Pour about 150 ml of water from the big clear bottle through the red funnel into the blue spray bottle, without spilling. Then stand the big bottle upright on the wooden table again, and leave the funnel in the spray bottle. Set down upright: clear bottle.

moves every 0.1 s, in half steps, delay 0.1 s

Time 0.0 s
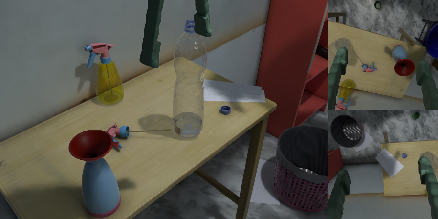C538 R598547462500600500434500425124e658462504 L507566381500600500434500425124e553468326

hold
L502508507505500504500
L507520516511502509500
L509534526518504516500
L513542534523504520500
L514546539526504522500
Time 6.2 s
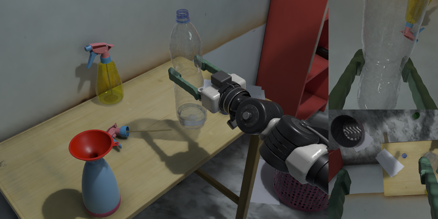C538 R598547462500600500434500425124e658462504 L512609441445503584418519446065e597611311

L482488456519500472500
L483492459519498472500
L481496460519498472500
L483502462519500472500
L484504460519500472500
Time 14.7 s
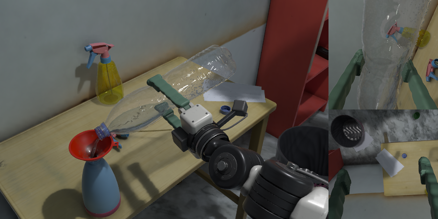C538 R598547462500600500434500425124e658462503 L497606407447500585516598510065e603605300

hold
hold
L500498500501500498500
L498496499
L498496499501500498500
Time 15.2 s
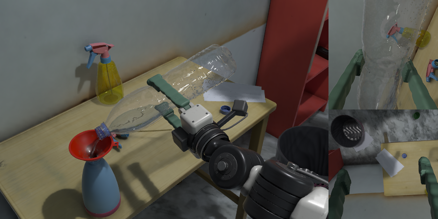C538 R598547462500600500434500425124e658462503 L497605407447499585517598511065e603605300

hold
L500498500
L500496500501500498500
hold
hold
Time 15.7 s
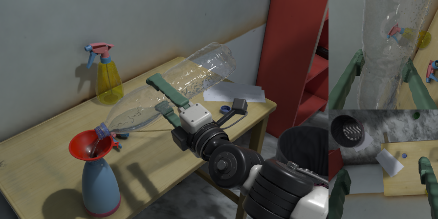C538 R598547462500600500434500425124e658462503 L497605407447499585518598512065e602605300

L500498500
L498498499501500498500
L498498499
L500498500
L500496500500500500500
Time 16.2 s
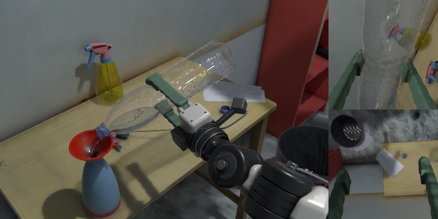C538 R598547462500600500434500425124e658462503 L497604407447499585519597513065e602605300

L500498500501500498500
L500498500
hold
L498498499
L498498499500500497500
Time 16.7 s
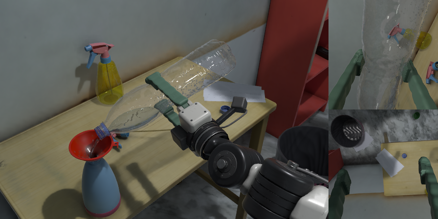C538 R598547462500600500434500425124e658462503 L496604407447499585519597513065e602605300

L500496500
L500496500501500498500
hold
hold
L500498500
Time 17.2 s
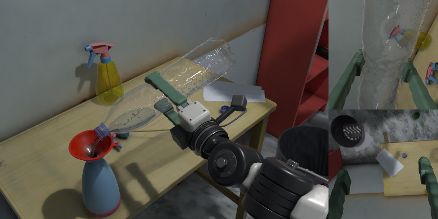C538 R598547462500600500434500425124e658462503 L496603407447499585521597514065e602605300

L500498500501500498500
L500498500
L498498499501500498500
L498496499
hold
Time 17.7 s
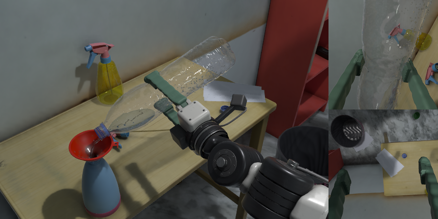C538 R598547462500600500434500425124e658462503 L496603407447499585522596515065e602605300

L500498500501500498500
L500498500
L500502500499500502500
L502506501496500505500
L504512501495500509500
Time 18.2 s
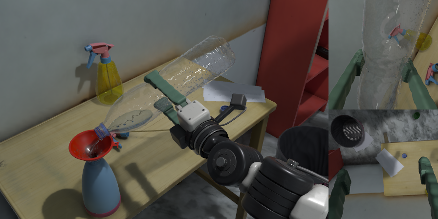C538 R598547462500600500434500425124e658462503 L496603407447499585521597514065e602605300

L506518502492500512500
L506522505491500513500
L506524505490500515500
L506524502487500518500
L506524502487500518500
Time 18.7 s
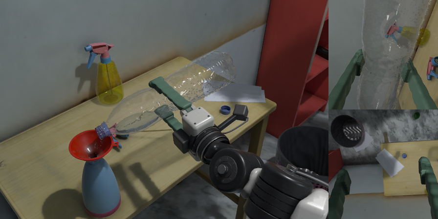C538 R598547462500600500434500425124e658462503 L498609408448500585508600505065e603606300

L503518503488500516500
L503510503490500515500
L502504501
L500500500497500503500
hold
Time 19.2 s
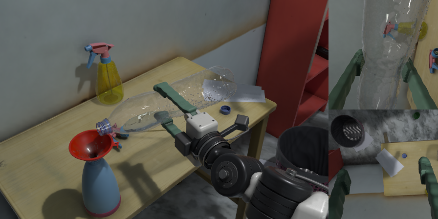C538 R598547462500600500434500425124e658462503 L498612408448500585497600498065e603605300

hold
hold
L502500501498500506500
L503498505492500512500e495494493
L503498508488500516500
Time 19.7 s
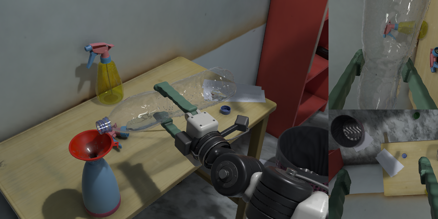C538 R598547462500600500434500425124e658462504 L499611409447500585493600495065e603605299

L505498510486500520500
L505498510484500525500
L505496512481500528500
L507494514481500528500
L507494516481500528500
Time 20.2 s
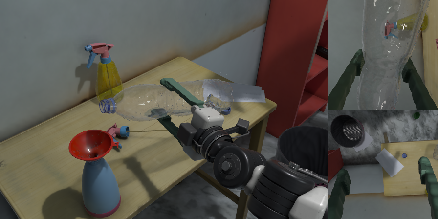C538 R598547462500600500434500425124e658462503 L500610412447502585467592478065e601603298

L508496518481500531500
L510496522481500531500
L512496526481500528500
L512494532481500528500
L516494537480500530500
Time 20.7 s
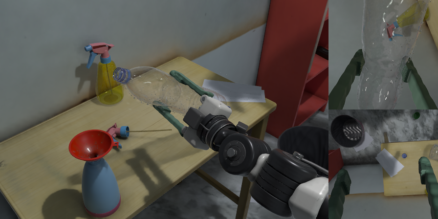C538 R598547462500600500434500425124e658462503 L503609419446502584443573462065e599604299

L519492540480500530500
L519494540481502528500
L519494540481502528500
L517494541481500528500
L517496541480500530500
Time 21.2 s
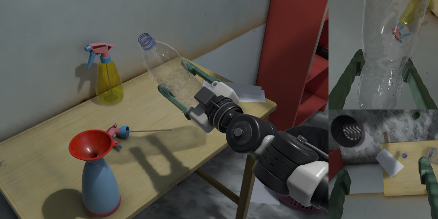C538 R598547462500600500434500425124e658462503 L508608429446503584427549451065e597607304

L517500541481500531500
L520504541481500528500
L519508540482500527500
L519512540484502525500
L514514536486500522500
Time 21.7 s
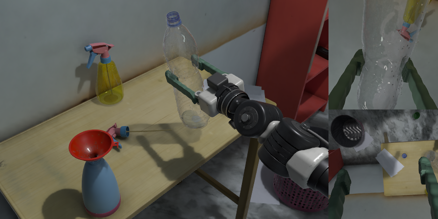C538 R598547462500600500434500425124e658462503 L512609441445503584418518446065e597611311

L512518532486500520500e499510523
L512522526488500516500e500508518
L511530520491500513500
L507532511
L502532504497500503500
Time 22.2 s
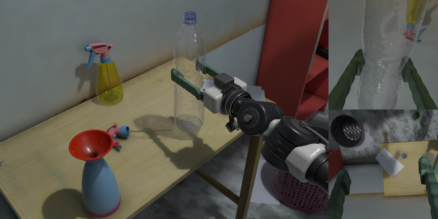C538 R598547462500600500434500425124e658462504 L515616447444503583417501444065e598614317

L500526503
L502516501
L500508500
hold
hold
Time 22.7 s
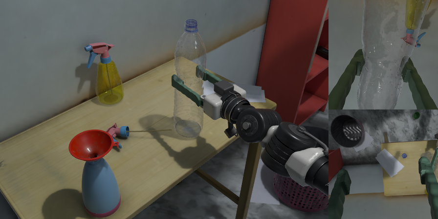C538 R598546462500600500434500425124e658462504 L515620447444503583417500444065e599615318

hold
L498504499500500500529
hold
hold
hold
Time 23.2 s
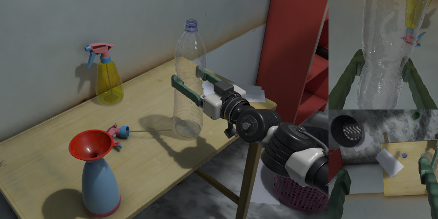C538 R598547462500600500434500425124e658462504 L515620447444503583417500444069e599615318

L500502500
hold
hold
hold
L505500491500500500508
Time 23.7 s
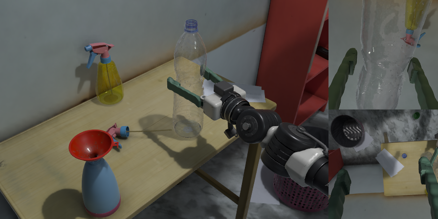C538 R598547462500600500434500425124e658462504 L515620447444503583417500444094e599615318

L516500475
L529496457500500500519
L538492443
L542492439500500500509
L538490443
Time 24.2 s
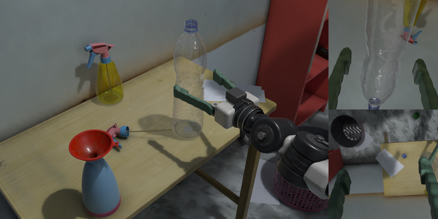C538 R598547462500600500434500425124e658462504 L524619434445504583417500444120e606609305

L530488452500500500504
L524490463
L516494475
L508498488
hold
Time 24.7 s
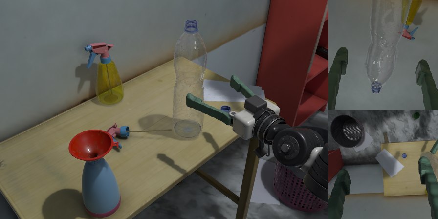C538 R598547462500600500434500425124e658462504 L529617426445504583417500445123e611604296

hold
hold
hold
hold
hold
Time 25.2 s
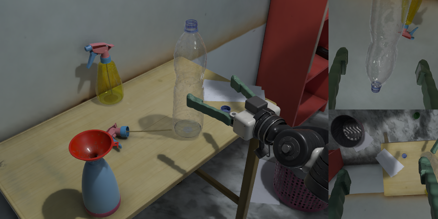C538 R598547462500600500434500425124e658462504 L529617426445504583417500444123e611604297

hold
hold
hold
hold
hold
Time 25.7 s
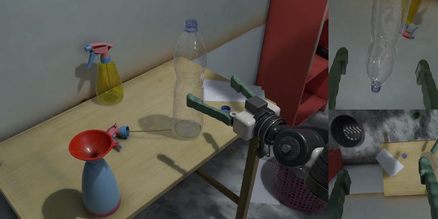C538 R598547462500600500434500425124e658462504 L529617426445504583417500444123e611604297

hold
hold
hold
hold
hold
